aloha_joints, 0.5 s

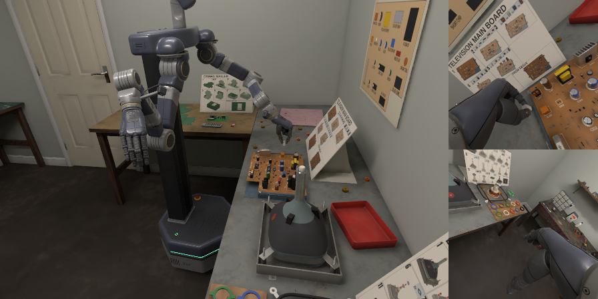R joints 97 38 -4 112 24 -115 -16, 131 -601 1058, 0 0 -100, 50 -86 0, 96, tips 15 -12 123, 21 106 124, 4 106 125, -13 107 122, -28 104 102. L joints 12 56 -91 79 19 -75 82, 531 -8 849, 2 1 -100, -100 -8 -2, 0, tips 16 -38 125, 16 -57 126, 6 -45 63, -10 -43 56, -22 -41 51. Torso joints 626. Base. Camera 601 -1248 1443, -27 85 -46, 96 27 -6
[0.212, 0.985, -1.593, 1.376, 0.329, -1.305, 1.424, 0.00, 0.016, -0.038, 0.125, 0.016, -0.057, 0.126, 0.006, -0.045, 0.063, -0.010, -0.043, 0.056, -0.022, -0.041, 0.051, 1.697, 0.655, -0.066, 1.960, 0.427, -2.012, -0.284, 1.00, 0.015, -0.012, 0.123, 0.021, 0.106, 0.124, 0.004, 0.106, 0.125, -0.013, 0.107, 0.122, -0.028, 0.104, 0.102, 0.626, 0.000, 0.000, 0.000]

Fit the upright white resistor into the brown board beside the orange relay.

[-0.062, 0.980, -1.522, 1.115, 0.328, -1.244, 1.500, 0.00, 0.017, -0.054, 0.118, 0.019, -0.041, 0.120, 0.006, -0.045, 0.062, -0.011, -0.042, 0.056, -0.021, -0.040, 0.052, 1.697, 0.653, -0.065, 1.963, 0.427, -2.013, -0.284, 1.00, 0.015, -0.012, 0.123, 0.021, 0.106, 0.124, 0.004, 0.106, 0.125, -0.013, 0.107, 0.122, -0.028, 0.104, 0.102, 0.626, 0.000, 0.000, 0.000]
